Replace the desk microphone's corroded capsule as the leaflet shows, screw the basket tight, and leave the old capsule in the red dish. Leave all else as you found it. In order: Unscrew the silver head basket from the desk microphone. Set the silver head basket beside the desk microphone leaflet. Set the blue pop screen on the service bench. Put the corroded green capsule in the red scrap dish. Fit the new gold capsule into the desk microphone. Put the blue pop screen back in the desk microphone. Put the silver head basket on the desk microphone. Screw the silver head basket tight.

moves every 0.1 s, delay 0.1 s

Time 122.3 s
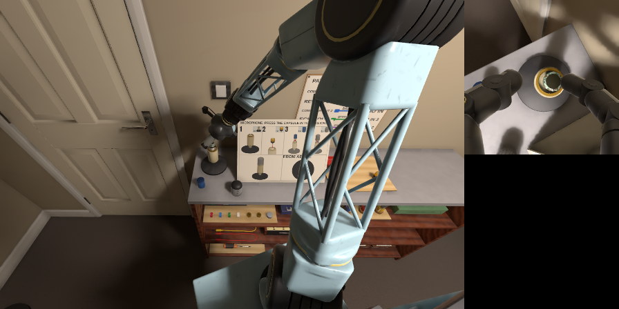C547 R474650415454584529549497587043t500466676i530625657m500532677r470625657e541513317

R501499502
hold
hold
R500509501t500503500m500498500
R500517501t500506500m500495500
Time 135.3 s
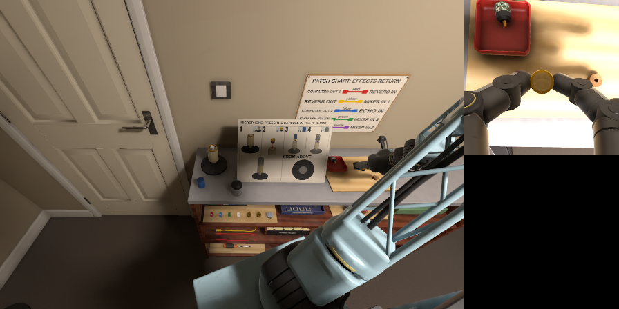C547 R638669390503585553600495503019t500478675i530599675m500519677r470595676e585519300

R447487495498492500500
R447487495498492501500
R448487496498492501500
R447487497498491501500
R447488496498491501500
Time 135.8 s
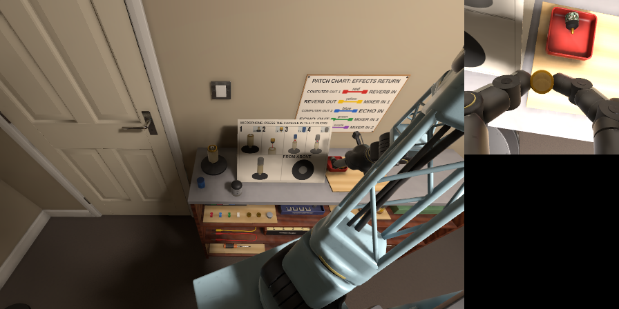C547 R611662388496586551599495516019t500478675i530597676m500519677r470594676e567511296

R447488497498491500500
R447488498498490500500
R447488498499490501500
R448488498499490501500
R448488498499489501500
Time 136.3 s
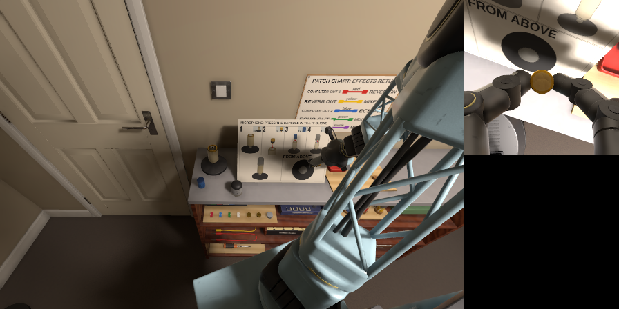C547 R583656386488587547595496532019t500478675i530597676m500519677r470594676e550507289

R447489499499489501500
R447490500499489502500
R447490500499489502500
R447490500500489501500
R447489500500489501500
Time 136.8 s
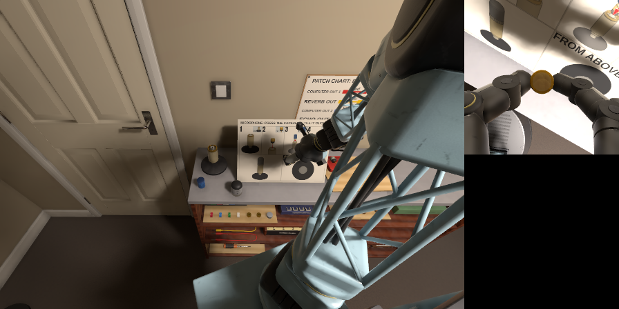C547 R555650385479588542587497550019t500478675i530597676m500519677r470594676e538505282

R447489501500489502500
R447490501500490502500
R447490501501490502500
R447490500501490502500
R447490501501491502500e488501492
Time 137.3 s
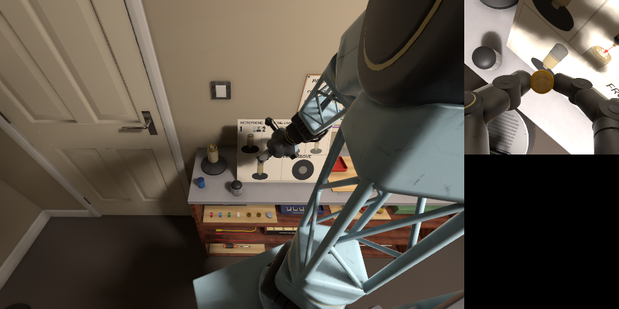C547 R527645385470587538576498565019t500478675i530597676m500519677r470594676e531505276

R447490501501491502500
R447489501501491502500
R447489501502491503500
R447490501502492503500
R447492503502492502500
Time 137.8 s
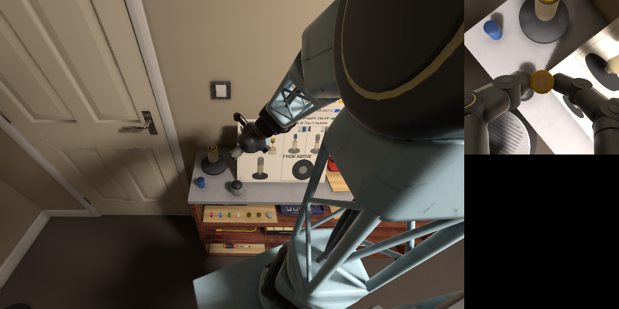C547 R499640385462586535565498576019t500478675i530597676m500519677r470594676e527505273

R447495508501492502500
R451500514501493502500
R463507522501494502500
R476514528502495502500
R487518531502496502500
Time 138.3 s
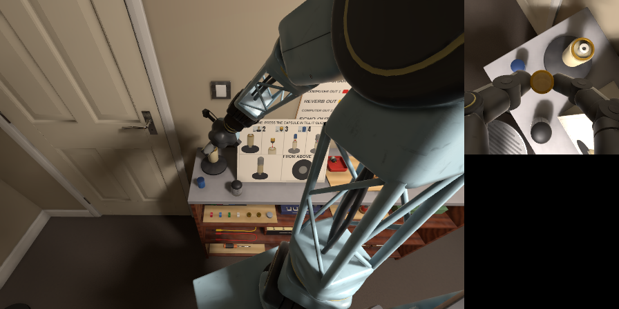C547 R475640392457585531555497584019t500478675i530597676m500519677r470594676e535506291

R498520532501496502500e528512555
R505519529501496502500
R509517524
R507511515501499501500
R503505506
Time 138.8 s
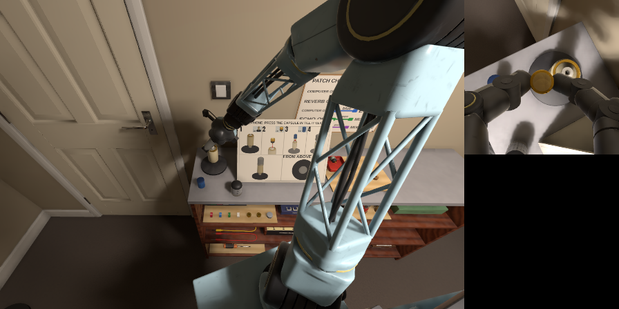C547 R474650405452583529549498587019t500478675i530597676m500519677r470594676e546512312

hold
hold
R500500500
R500500502
R500500506
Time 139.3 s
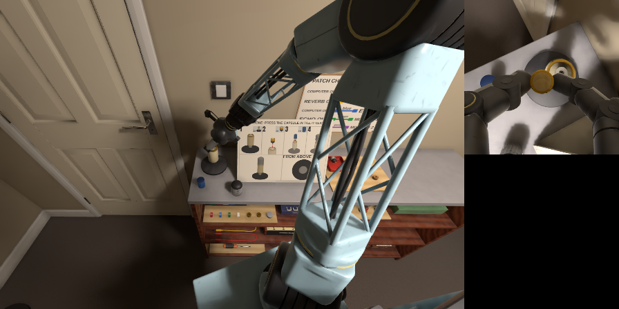C547 R475650407452583530549497587019t500478675i530597676m500519677r470594676e547512313

R500501512501500499500
R501502518
R500503518500500500500
R500504516
R500505510
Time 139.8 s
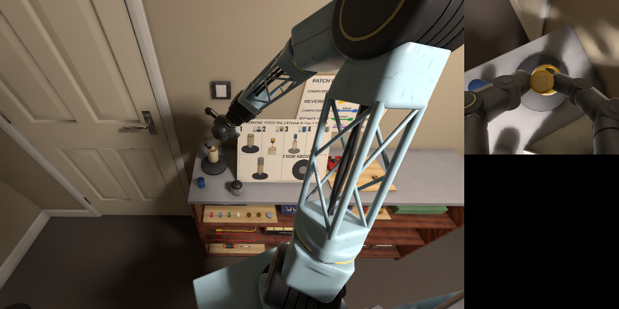C547 R475651414453583530549497587019t500478675i530597676m500519677r470594676e547514319

R500505505
R500506501
R500507499
R500507499
R500508500
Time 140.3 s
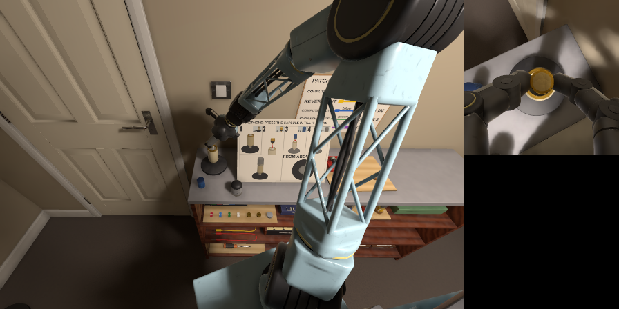C547 R475655416453583530549497587019t500478675i530597676m500519677r470594676e548516323

R500508500
R500508500
R501508500
R500508500
R500507500
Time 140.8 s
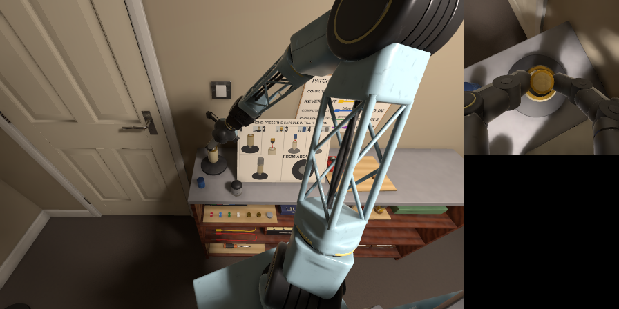C547 R475658416453583530549496587018t500478675i530597676m500520677r470594676e550518327

R500510500i500499500m500461479
R500510500
Rt500527488i500498500m500460478
R500509500
hold
hold
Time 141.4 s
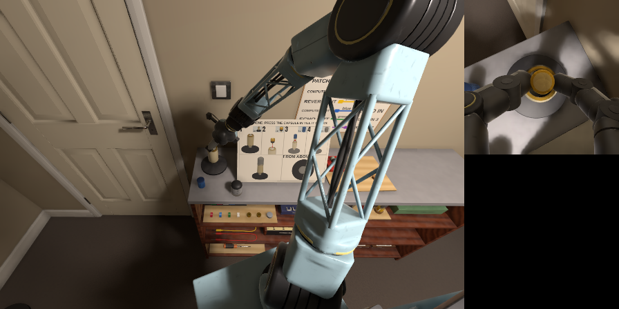C546 R475659416452582531549496587018t500478674i530595676m500520676r470594676e550518328

R500506500
R500503500
R500500500
R500499500
R500498500
hold
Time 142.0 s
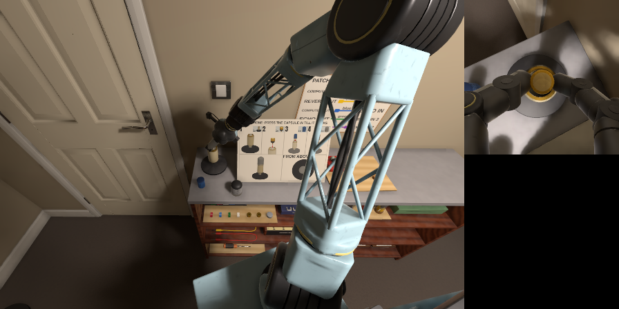C547 R475658416453583530549496587019t500478675i530595676m500520677r470594676e550518326

hold
R501499500t500515494m500478491
R501500500t500501500m500499500
Rt500499500m500501500
R500499500
Rt500500499
Rt500499500i500502499m500501500r500502499
Rt500495500i500504498m500504500r500504498
Rt500490500i500516491m500510500r500516492
Rt500488500i500520488m500511500r500517491
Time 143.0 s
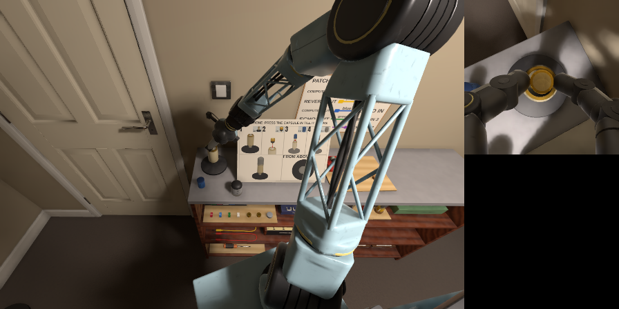C547 R475658416453583530549497587031t500472675i530600673m500526677r470600674e550518326

Rt500492501m500508501r500516490
Ri500511493r500513490
R500496500i500508495r500512490
R500488499i500507495r500509492
R499479496500501500500i500505496
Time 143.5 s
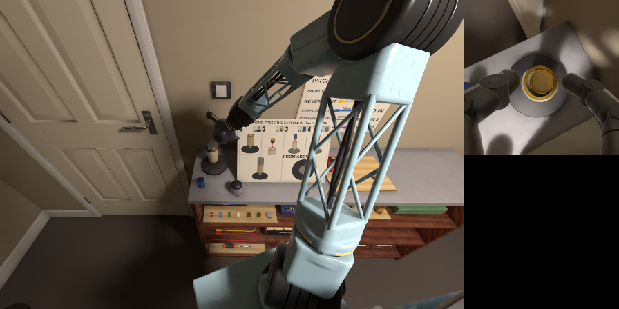C547 R475656416453583530549497587047t500463676i530622660m500534678r470622659e549517324

R496474491i500503497r500503498
R492478480499504499500
R486487467499508499500i500503497
R483496459499511499500i500504496
R484503461499511499500i500504496
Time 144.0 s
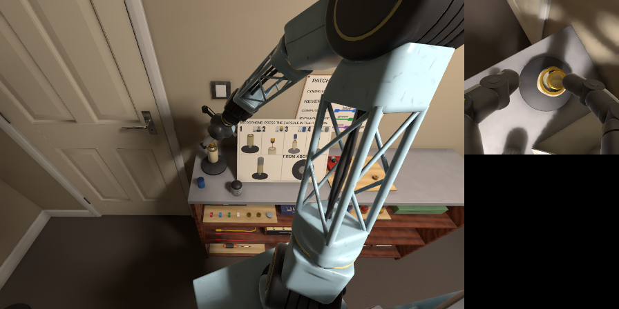C547 R471647406456583533557497582047t500463676i530622660m500534678r470625657e539509306

R486507465498511499500
R489508474499509499500i500504496
R493507483500506499500i500503497
R497508490499504500500
R497508491499503500500
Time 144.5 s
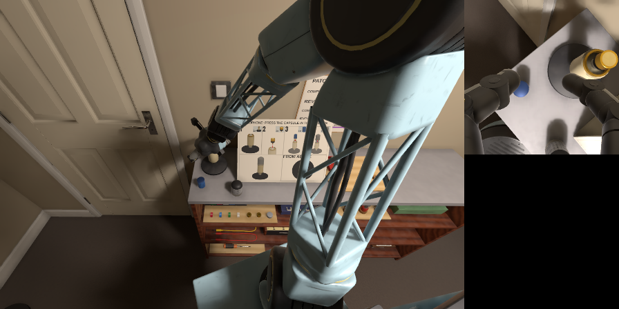C547 R465651392463585539569497572047t500463676i530621660m500534678r470625657e532507298

R496508491500504500500
R495508490500504499500i500503497
R496508491500504499500
R496508490500504500500
R497511492500505500500i500503497
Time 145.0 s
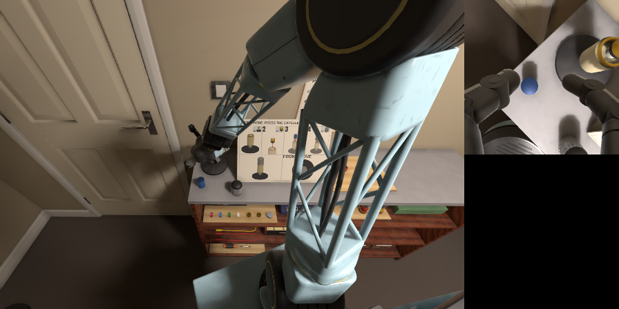C547 R463655387467585541574497567047t500463676i530620661m500534678r470625657e528507297

R499515494500505500500
R497518495500506500500
R498519495500506500500i500503497
R498518495500505500500
R499523496500506500500i500503497
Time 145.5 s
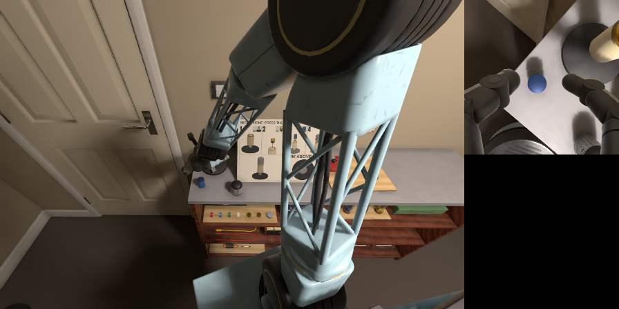C547 R462663384471585544580497560047t500463676i530618663m500534678r470625657e522509303

R499530499500508500500i500507494
R498531500500507500500
R499527501501505500500
R501516500
hold
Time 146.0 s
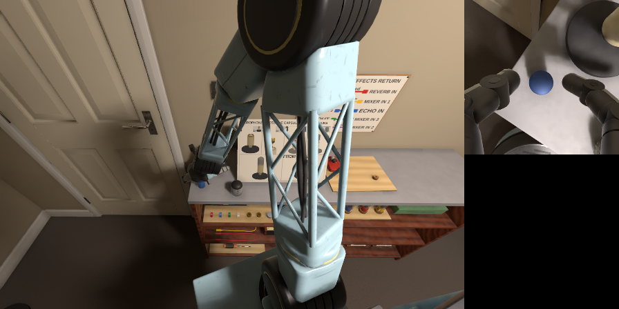C547 R462677384475585547586497551047t500463676i530624658m500534678r470625657e516514318

R500500500500500500500
hold
Rt500501500m500499500
R500506500t500505500m500495500
R500514500t500506500
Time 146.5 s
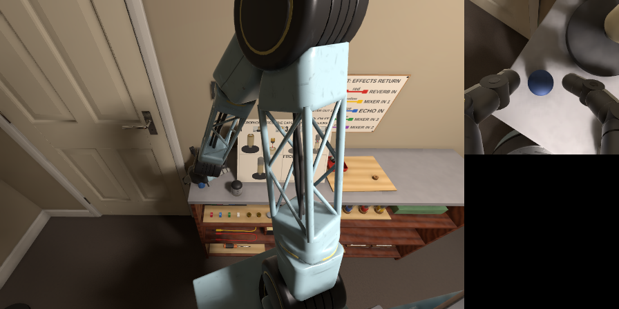C547 R462678384475585547586497551046t500464676i530625657m500533678r470625657e516515319

R500519501t500506500m500495500
R500517501t500506500m500495500
R500512500t500503500m500498500
R500507500t500509497i500498502m500487496r500498502
R501503500t500515495i500494505m500477492r500494505
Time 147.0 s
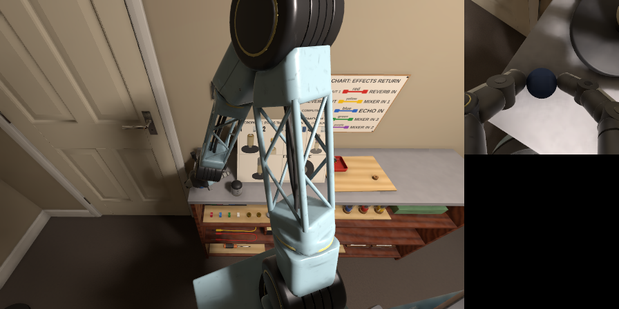C547 R461686384475585547586497551033t500471676i530625657m500527678r470625657e515519328

Rt500516495i500490508m500475491r500491507
Rt500516495r500492507
Rt500515495i500492506m500478492r500492506
Rt500514496i500492505m500480493r500492506
R500498500t500513496i500492505r500492505
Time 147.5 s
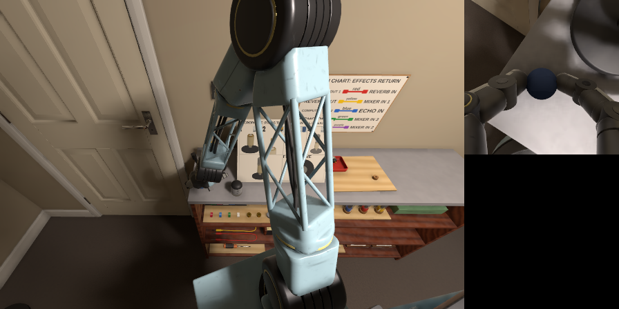C547 R462686384475585547586497551029t500473675i530613666m500525677r470614666e515520328

R500494499i500492505m500481494r500492505
R500489499i500492505r500493504
R500486499t500512496i500492505r500493504
R500480500i500493504m500482494r500494503
R500472500r500495502
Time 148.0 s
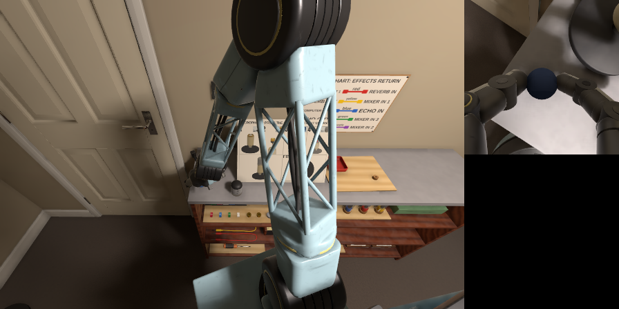C547 R462681384475585547586497551029t500473675i530601674m500525678r470602673e516516321

R500462499499496499500r500496502
R501455500499491499500i500498500r500496502
R502458503499489499500m500483494r500496502
R505468507499489499500i500498501
R505475509499489499500i500498501
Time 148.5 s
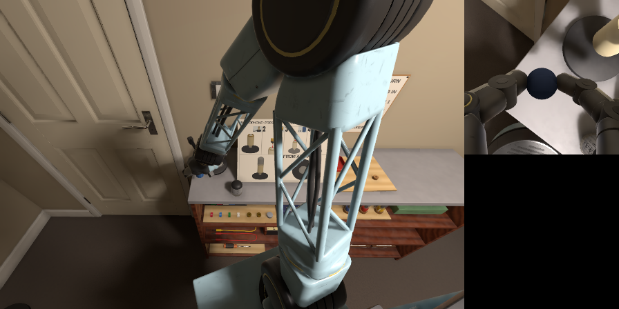C546 R462662384471585543579496561029t500473675i530597675m500525678r470596676e522508299

R508476511499490500500
R510476515499489500500
R512477521500487500500
R515479526500486501500e507500503
R518482530500486501500
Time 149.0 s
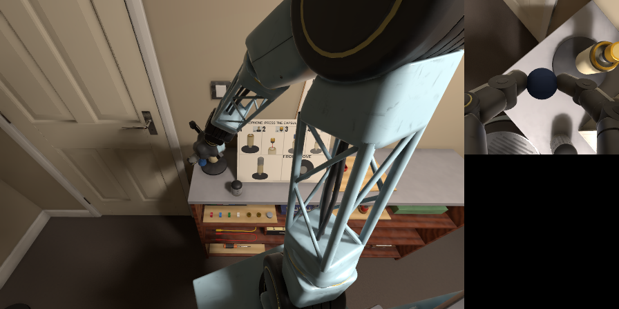C547 R467649392463586535565496576029t500473675i530595676m500525678r470595676e529507295

R518485532501486501500
R517490530501490501500
R513492522501494501500
R506496511500497500500
R502499504500499500500
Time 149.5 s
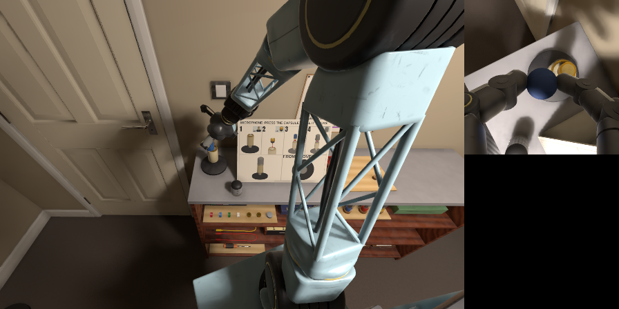C547 R475643406456585529550497587029t500473675i530595676m500525678r470595676e531508302

hold
hold
R500500504
R499500510
R499501517
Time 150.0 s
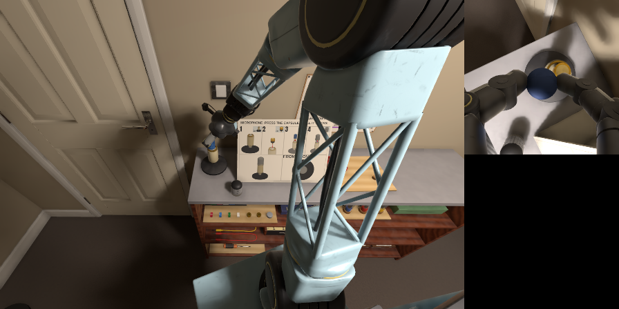C547 R475643407455585528549497587029t500473675i530595676m500525678r470595676e531509304

R500502520
R500501519
R500501513
R499502507
R500503502
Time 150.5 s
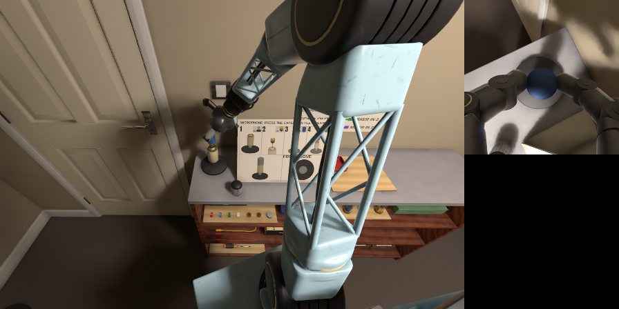C547 R474644416455585528549497587029t500473675i530595676m500525678r470595676e530511311

R500505500
R500507500
R500509500
R500511500
R500511499
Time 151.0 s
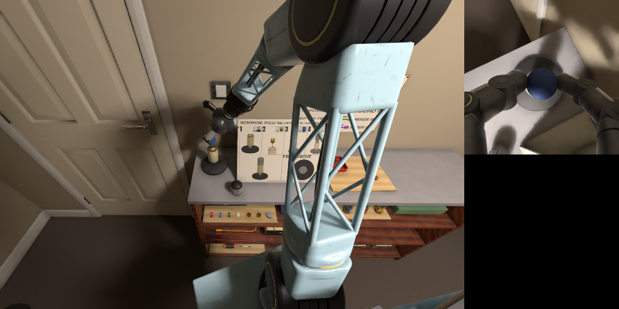C547 R474648416455585528549497587029t500473675i530595676m500525678r470595676e531512314

R500512500
R501511500
R501511500
R500509500
R499507500
